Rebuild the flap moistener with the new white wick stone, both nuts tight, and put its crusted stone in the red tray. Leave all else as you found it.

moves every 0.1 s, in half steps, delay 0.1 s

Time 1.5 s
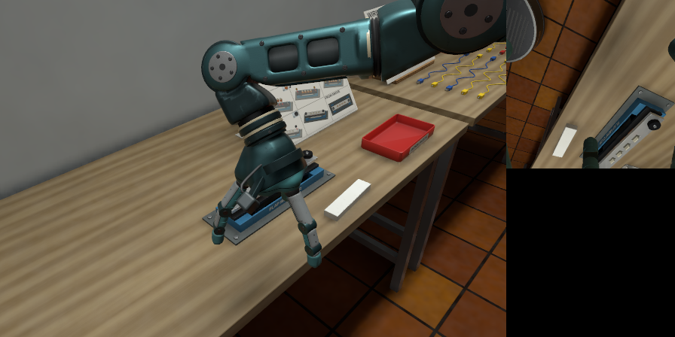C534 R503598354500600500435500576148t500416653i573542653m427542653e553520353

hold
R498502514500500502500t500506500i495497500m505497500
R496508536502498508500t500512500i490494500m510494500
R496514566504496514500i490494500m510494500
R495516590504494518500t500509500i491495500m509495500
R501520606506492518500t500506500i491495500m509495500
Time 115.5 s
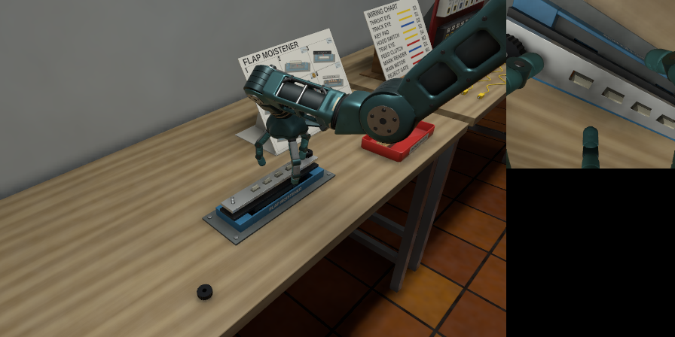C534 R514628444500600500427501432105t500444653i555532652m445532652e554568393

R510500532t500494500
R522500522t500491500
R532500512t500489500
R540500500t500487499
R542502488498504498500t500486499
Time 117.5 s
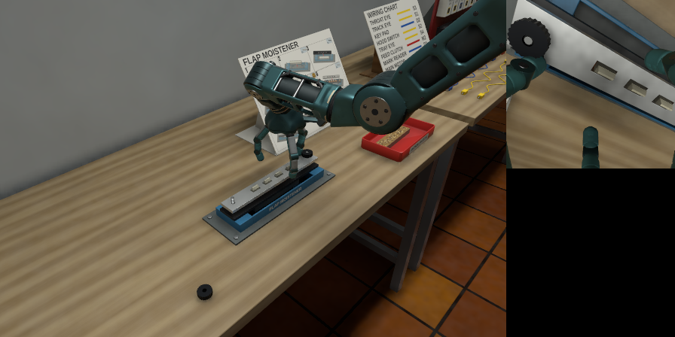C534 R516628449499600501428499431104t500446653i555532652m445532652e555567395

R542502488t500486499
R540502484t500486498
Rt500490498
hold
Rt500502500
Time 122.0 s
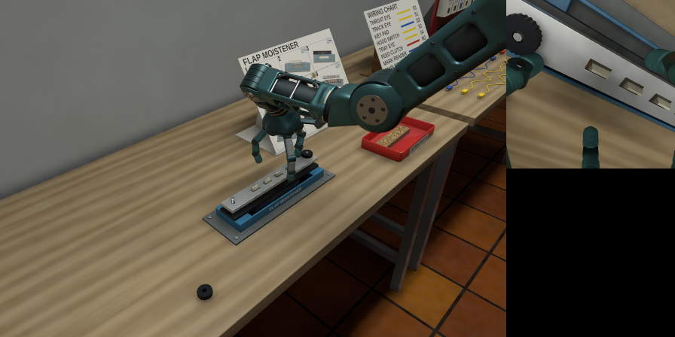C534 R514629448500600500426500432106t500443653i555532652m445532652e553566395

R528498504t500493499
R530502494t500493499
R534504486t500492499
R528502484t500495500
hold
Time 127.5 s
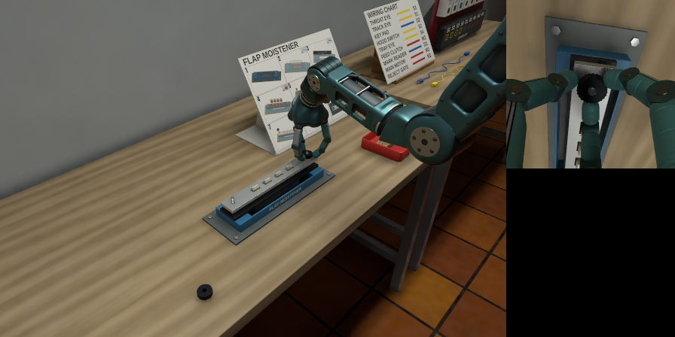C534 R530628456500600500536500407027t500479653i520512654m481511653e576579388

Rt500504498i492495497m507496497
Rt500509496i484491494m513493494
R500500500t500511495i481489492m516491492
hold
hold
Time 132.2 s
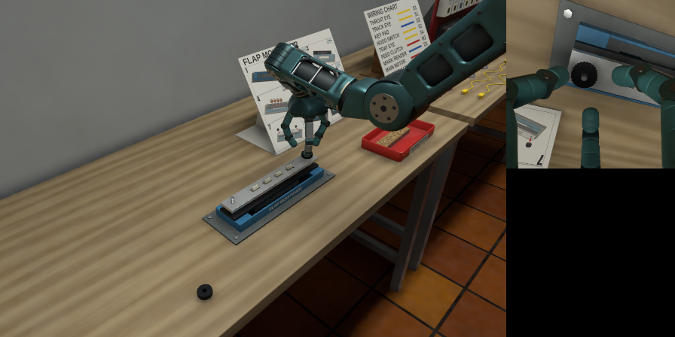C534 R526621453500600500418500443047t500468652i528516652m472516652e559569396

R418494441500452500500
R418494437500452500500
R422494435500454500500
R426496431500454502500
R433498428500452502500
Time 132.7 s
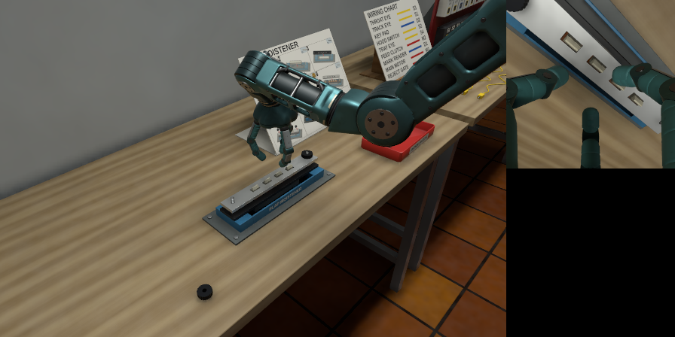C534 R507619438501600500447500415048t500468652i528516652m472516652e553569388

R441500420500452500500
R445502416500452500500
R447502414500452502500
R451504412498452502500
R455506410498452500500
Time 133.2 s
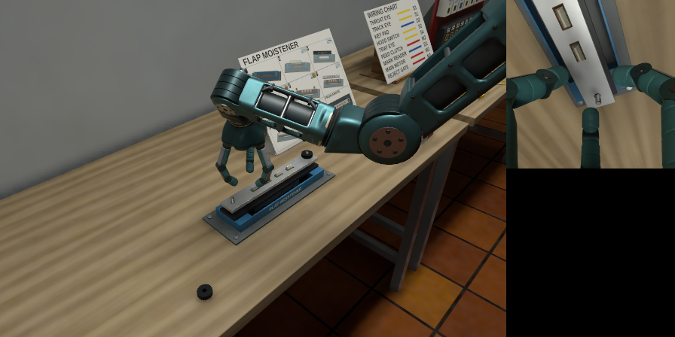C534 R490619416500600501490501401048t500468652i528516652m472516652e551571377

R457510410500452500500
R461516410500452502500
R465522408498452502500
R469526408498452500500
R473530408500450500500
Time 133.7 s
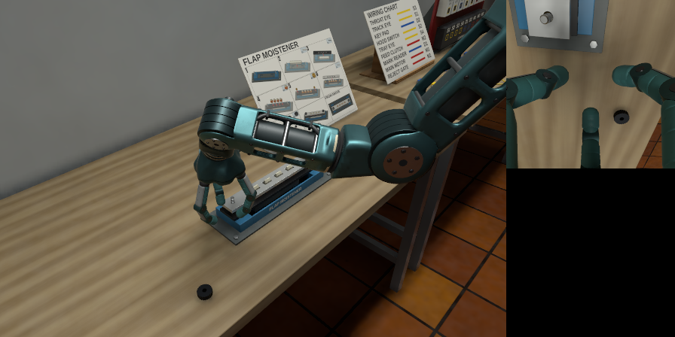C534 R478623389500600500539500408048t500468652i528516652m472516652e551572365

R475532408500450502500
R475532408498452502500
R477528414498456500500
R479524426500462500500
R486514456500478502500
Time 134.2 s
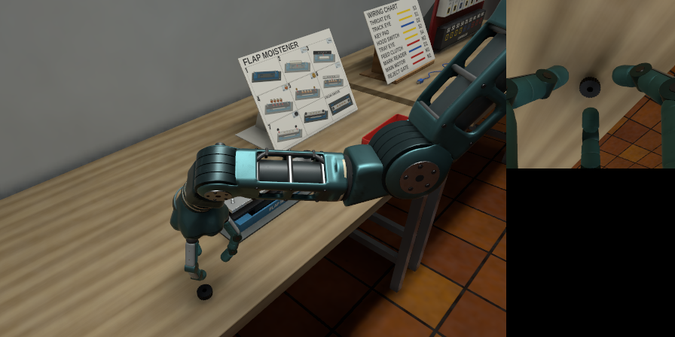C534 R472631366500600500572500431048t500468652i528516652m472516652e551572359

R496506486
hold
R502500502498500500500
hold
hold
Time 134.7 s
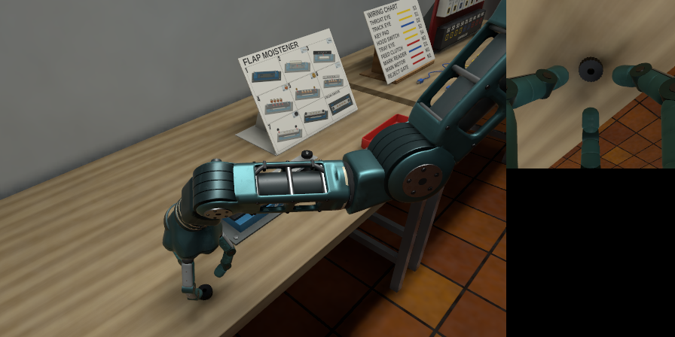C534 R471633361500600500579500439048t500468652i528516652m472516652e550572357

R502522502
R502546502
R502550502
R500538500
R500520500
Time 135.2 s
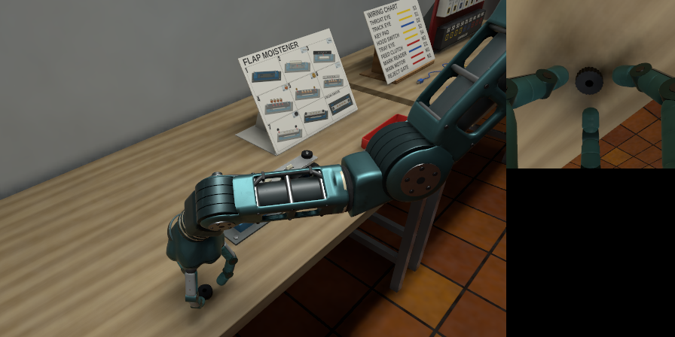C534 R471641361500600500579500439048t500468652i528516652m472516652e549571357

hold
hold
Rt500502500i498499500m502499500
Rt500508500i493496500m507496500
Rt500511500i490494500m510494500
Rt500511500i490494500m510494500
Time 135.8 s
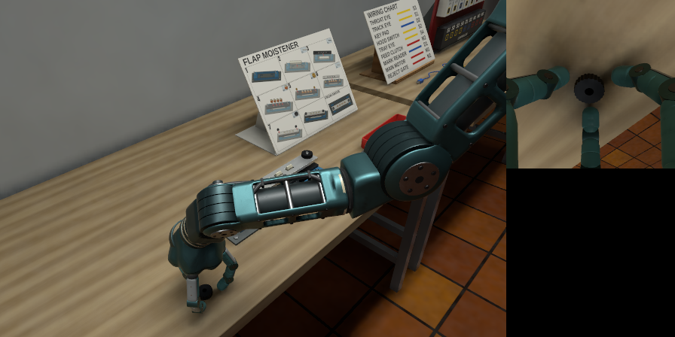C534 R471643361500600500579500439043t500470652i526515652m474515652e549571357

Rt500502499i497498499m502499499
Rt500505498i493496497m507496497
Rt500509496i489493494m511493494
Rt500511496i487492494m514492494
Rm512493494
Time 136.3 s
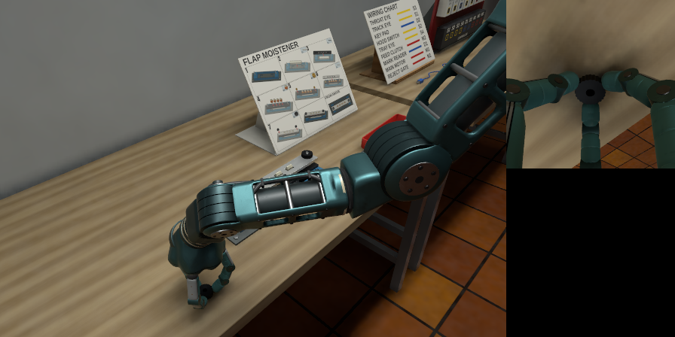C534 R471643361500600500579500439024t500480651i518510652m482510651e549571357

hold
R500500500
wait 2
R500474502
R502450508
R508444530
R516452554
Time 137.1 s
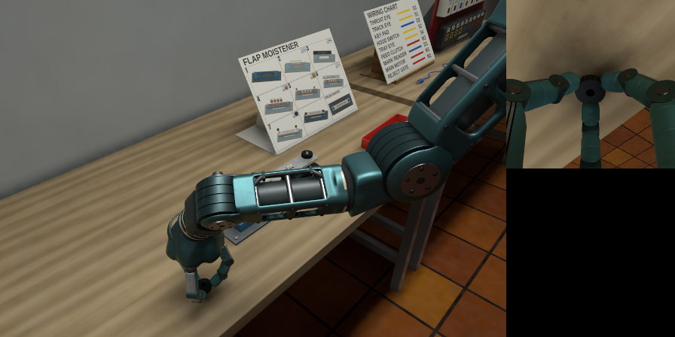C534 R471636362500600500579500439024t500480651i517510652m482510651e551573358

R519460578
R521466592
R521468596
R523468594
R521470592
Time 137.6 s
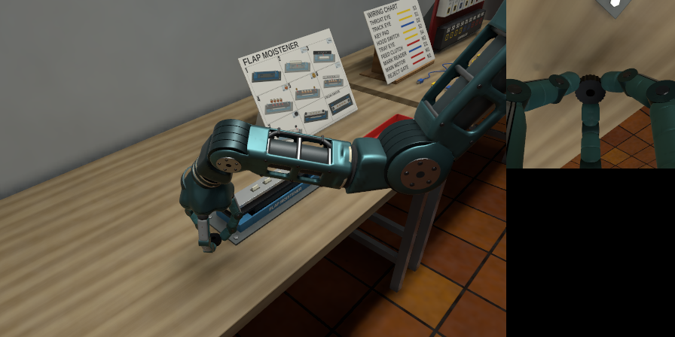C534 R476626385500600500579500439024t500480651i517510652m482510651e556575367

R521474588
R519484580
R515496572
R514504562
R512508550
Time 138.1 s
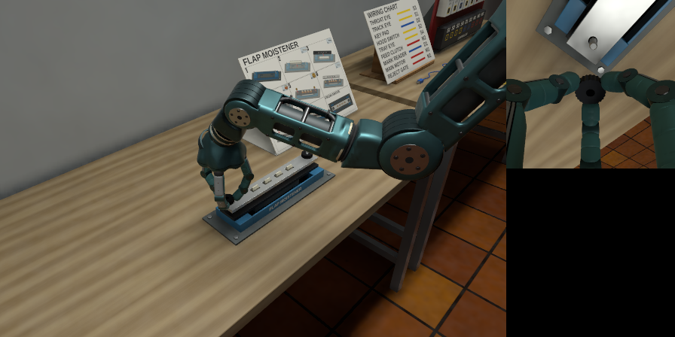C534 R481622407500600500579500439024t500480651i517510652m482510651e557575375

R508506528
hold
R500500500
hold
R500502500
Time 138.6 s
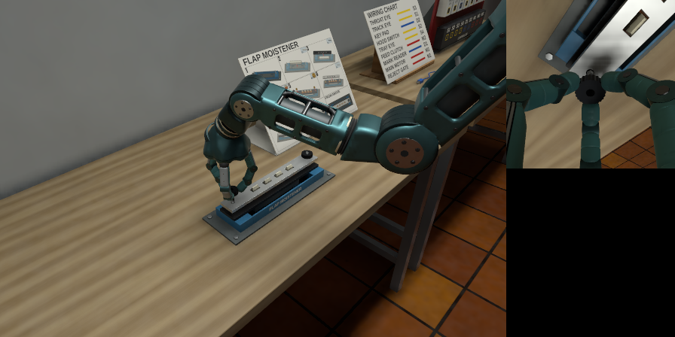C534 R483623412500600500579500439024t500480651i517510652m482510651e557575377

R500512500
R500522500
R500524500
R500518500500508500500
R500512500500544500500
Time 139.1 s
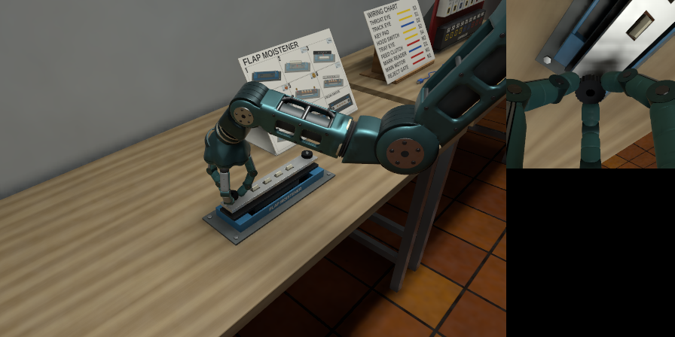C534 R483627412500600500579500438024t500480651i517510652m482510651e558575377

R500504500500584500500
R500502498500604500500
R498502498502608500500
R498502500502608500500
R500500500500608500500
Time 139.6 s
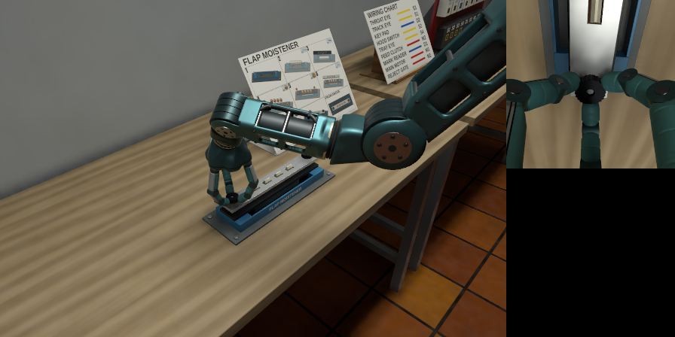C534 R483628412499600500509500400024t500480651i517510652m483510651e546568376

R498500500498608498500
R498500500498600498500
R500500500500562498500
R500500500500524500500
hold
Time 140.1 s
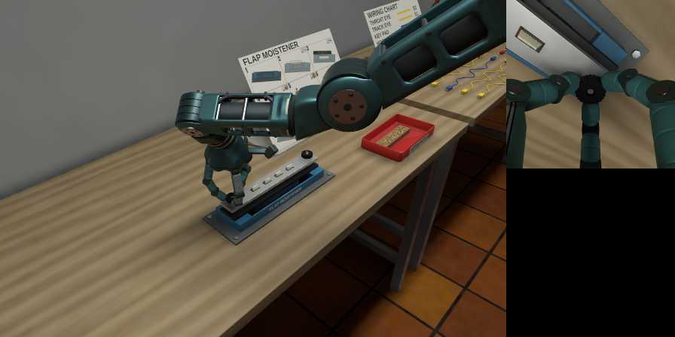C534 R483628412500600501436501423024t500480651i517510652m483510651e533555380

R500500500500500500500
hold
Rt500507497i491495496m509495496
R500500498t500502499i497498499m503498499
R500500496500498500500t500499500i501500500m499500500
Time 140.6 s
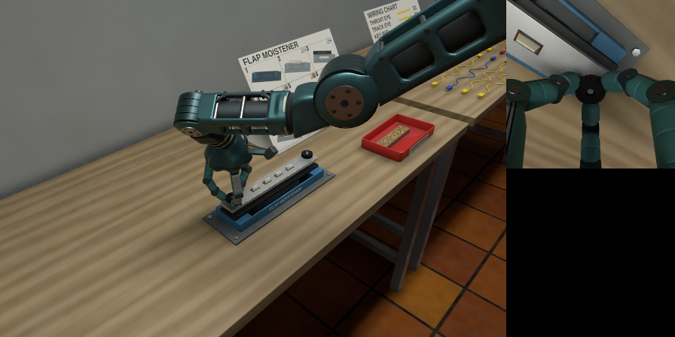C534 R483627412500600501436501423024t500479651i518510652m482510651e533554380

R500502492498492500500t500499500i501501500m499501500
R500502490498484500500t500499500i502501500m499501500
R500502488500474500500t500499500i503501500m498501500
R500502486500466500500t500495500i506503500m495503500
R500500484500462500500t500489499i511506500m489506500
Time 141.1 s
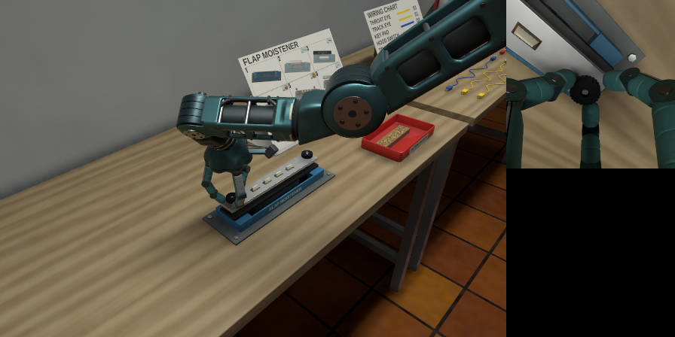C534 R483628410500600500451500413033t500473653i521512652m479512652e537560378

R500500482500460500500t500483499i515508501m485508501
R500502482500460500500t500477499i517510501m483510501
R500502484500462500500t500476498i517510500m483510500
R500502482500466500500t500483500i517510500m483510500
R502500480500468500500t500487501i517510500m483510500
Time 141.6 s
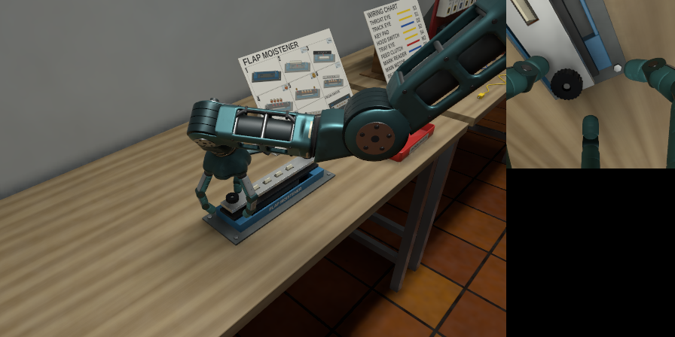C534 R483628406500600500481500402082t500445651i540523653m459524653e543566374

R502500476500470502500t500494502i512507500m488507500
R502502474500476502500t500497501
R514502478500486500500
R524500480
R524500476t500504500
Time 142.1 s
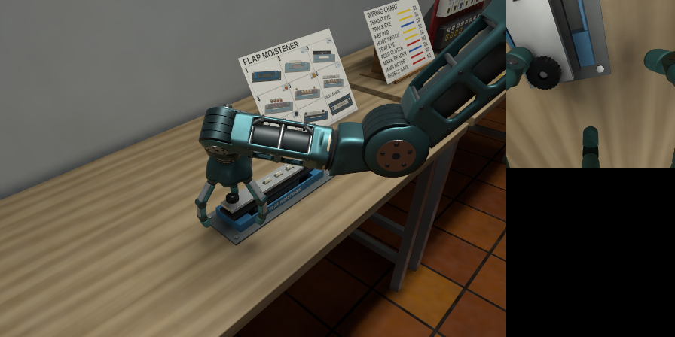C534 R485628400500600501502501400113t500432652i555531653m445532653e551572370

R516500470t500506500
R502500468t500507500
R488500470t500508501
R474500476
R464500486t500506501
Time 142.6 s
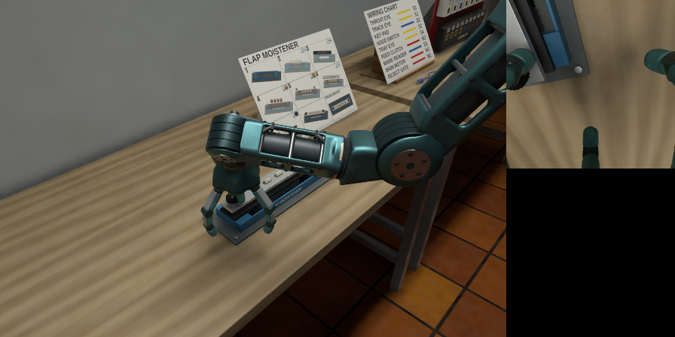C534 R487628393501600501500501400109t500438653i555532653m445532653e552573367

R456500498t500503500
R460502510t500498500
R474502520t500496500
R488500526t500494500
R502498528t500492499
